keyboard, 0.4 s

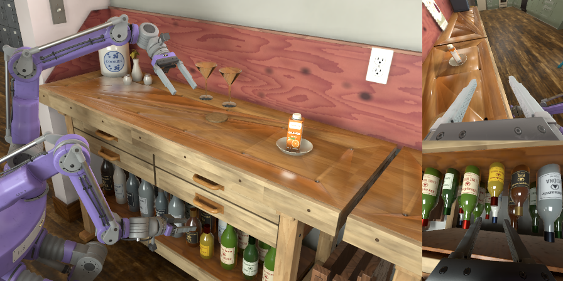R -80 962 1174, 69 42 59, -65 0 76, 50. L -87 404 1183, 55 57 -61, -74 0 -67, 75. Camera 1473, 0 45 89, 100 -1 0

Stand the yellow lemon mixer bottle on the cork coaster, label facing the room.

R> d20 f23 w20
